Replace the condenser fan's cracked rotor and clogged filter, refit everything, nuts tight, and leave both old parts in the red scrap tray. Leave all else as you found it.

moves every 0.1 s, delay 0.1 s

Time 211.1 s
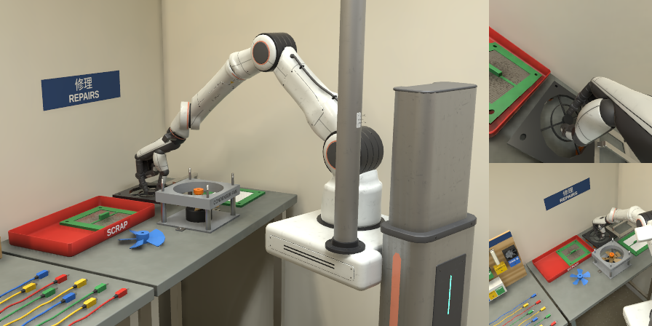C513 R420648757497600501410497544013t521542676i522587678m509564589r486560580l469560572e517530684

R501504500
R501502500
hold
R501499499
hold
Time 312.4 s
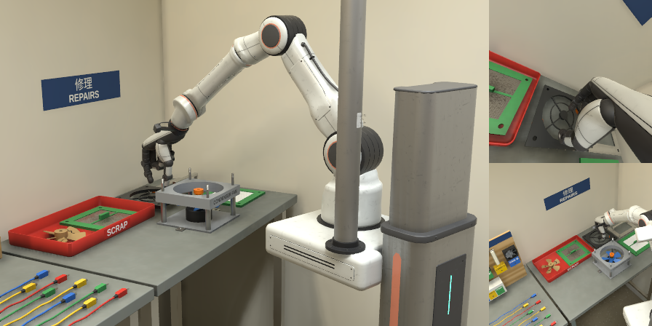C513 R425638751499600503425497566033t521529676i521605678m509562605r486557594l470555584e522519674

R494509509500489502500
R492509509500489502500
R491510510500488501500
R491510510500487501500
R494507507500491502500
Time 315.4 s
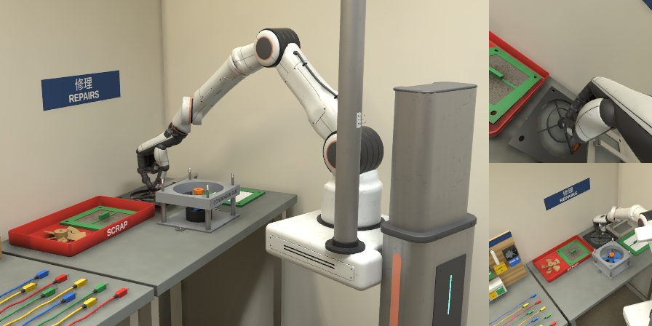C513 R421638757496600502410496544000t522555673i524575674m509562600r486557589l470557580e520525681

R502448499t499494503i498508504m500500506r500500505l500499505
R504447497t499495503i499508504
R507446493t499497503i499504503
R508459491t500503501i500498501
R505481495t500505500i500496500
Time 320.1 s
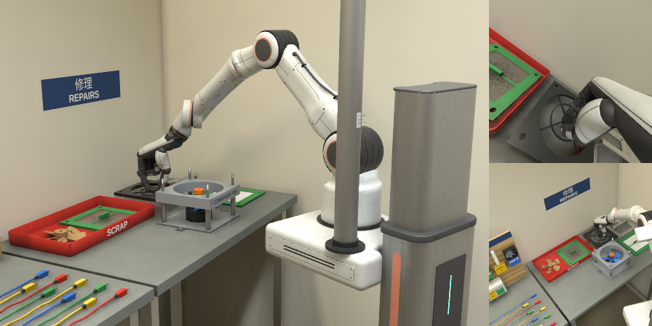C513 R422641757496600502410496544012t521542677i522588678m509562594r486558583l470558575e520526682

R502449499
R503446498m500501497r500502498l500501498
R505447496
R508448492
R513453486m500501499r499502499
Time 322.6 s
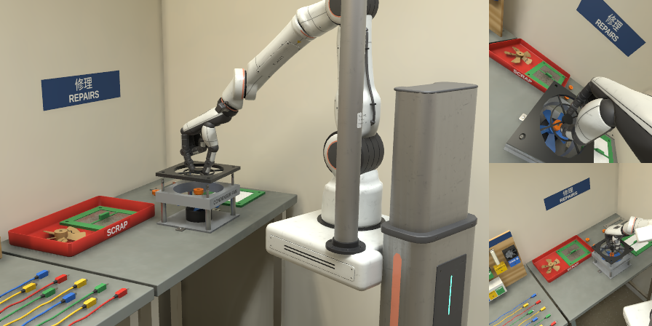C513 R463616711497600501410497544013t521542677i522588678m510564589r485561579l469560572e561499640

R500503500
R501503500
R501503500
R501503499
R501502499
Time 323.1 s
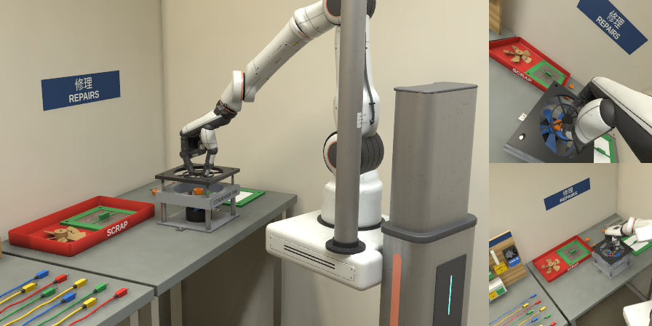C513 R462619711498600501411497545013t521542677i522588678m510564589r485561579l469560572e560499641

R501502500
R501502500
R501501500
Rt502517495
hold
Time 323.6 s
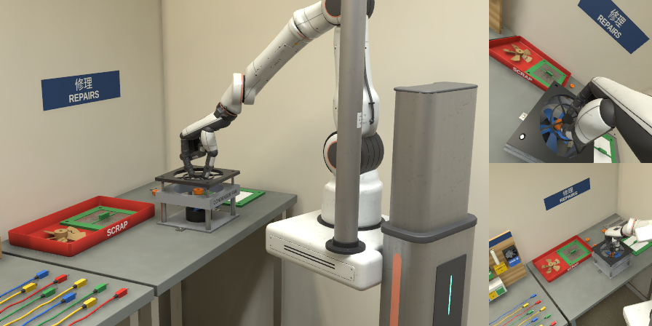C513 R462620711498600501411497545013t521542677i522588678m510564589r485561579l469560572e559499642

hold
R501504500
R501509500
R501512500
R501510500
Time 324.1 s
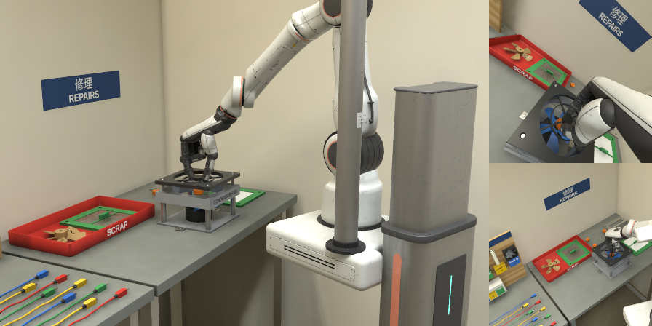C513 R462624711498600501411497545012t522542676i522588678m510564589r485561579l469560572e557499643

R501510500
R501509500
R501508500
R501505500
hold
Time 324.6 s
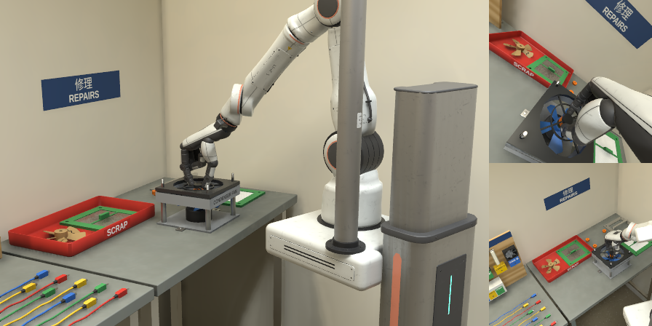C513 R462628712498600501411497545012t522542676i522588678m510564589r485561579l469560572e555500646

hold
Rt501512497i501489497
R501499499t500504499i500496499
Rt500499500i500501500
Rt500499500i500501500
Rt500498500i500502500
R501498500t500498500i500502500
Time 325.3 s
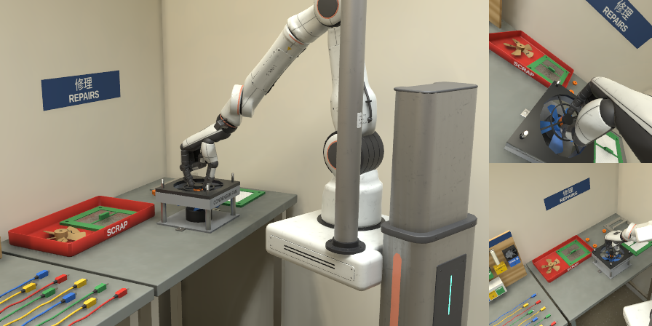C513 R462628711497600501411497545016t521540677i522590678m510564589r485561579l469560572e555500646

Rt500494500i499507500m500499502r500499502l500499502
R500496500t500495500m500500503r500500505
R500487500t500497500i500505500m500498510r500499506l500498506
R501477501m500499506r501495507l502497508
R504474505t500501500m499499510r501496506l501498505
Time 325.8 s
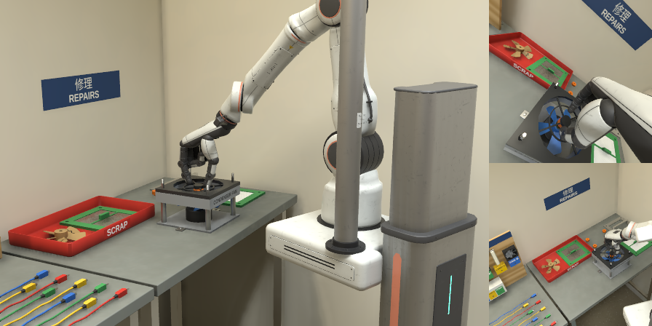C513 R462623712497600501411497545023t521535677i521598678m510562597r486559586l469557578e558499643

R506478511m499500508r500498506l501500502
R509488524500501500500r500501505l500500502
R513499534r500500503
R516506542500501500500m500500502r500500502l500500502
R517509545l501500502
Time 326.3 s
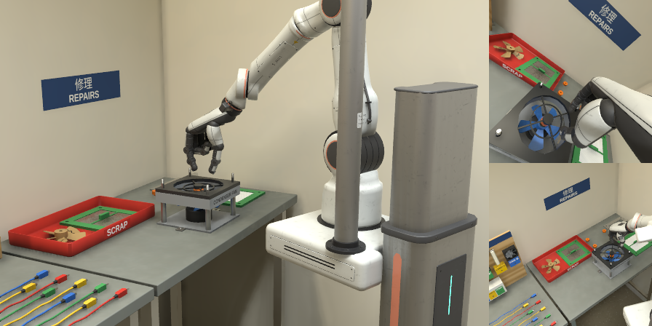C513 R467618726497600501411497546023t521536677i522598679m509562605r486557593l469556582e556500647

R517514546501502501500
R517519544
R517523542l500499501
R516524541501502500500
R515525540
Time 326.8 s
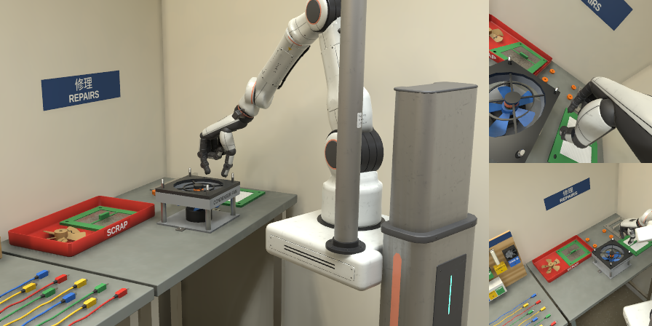C513 R475629750496600501412496548023t521536677i522598679m509562605r486557594l469556584e549505665

R515525540502502500500
R515525539l501500500
R514522535502501501500
R511518528
R508512520
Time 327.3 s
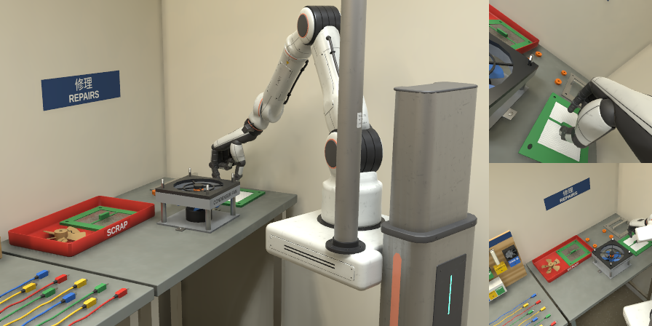C513 R483642770495600501413495550023t521536677i522598679m509562605r486557594l470555584e546514682

R504506511501501500500
hold
hold
hold
hold
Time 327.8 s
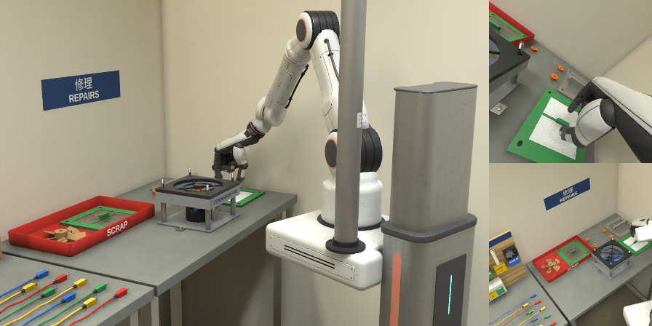C513 R483644773495600502414495550023t521536677i522598679m509562605r486557594l470555584e546515685

hold
R501505499501500500500t500505500i500493500
R503511499
R503513499t500505500i500493500
R502510499t500504500i500493500
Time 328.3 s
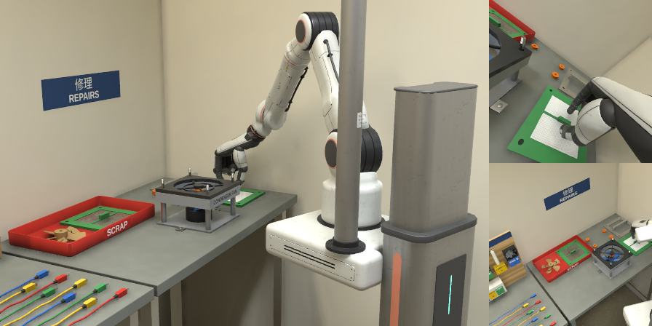C513 R484647773496600503414495550015t521540677i522592679m509562605r486557594l470555584e546516686

R501506499t500504500i500493500
R501504499t500504500i501493499
Rt500504500i501493499
R500500499t500504500i501494500
Rt500505500i499500500
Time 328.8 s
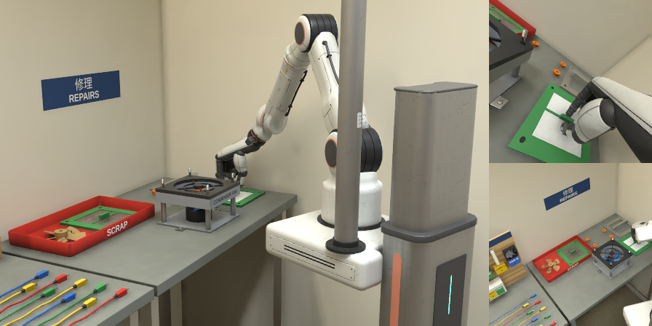C513 R484650773496600503414495550004t522546677i523582678m509562606r486557594l470555584e545517687

Rt500505500
Rt500505500
Rt500505500i500501500
Rt500505500
Rt500506500
